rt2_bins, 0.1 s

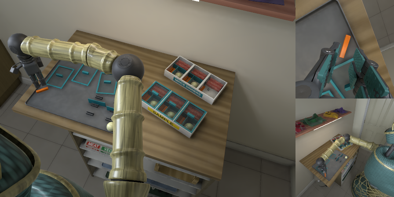R 661 339 79, -1 0 -100, 79 62 -1, 28. Base. Camera 43 -258 954, 58 5 -82, 16 -99 5

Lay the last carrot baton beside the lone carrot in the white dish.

0 127 127 122 130 125 128 217 128 128 128
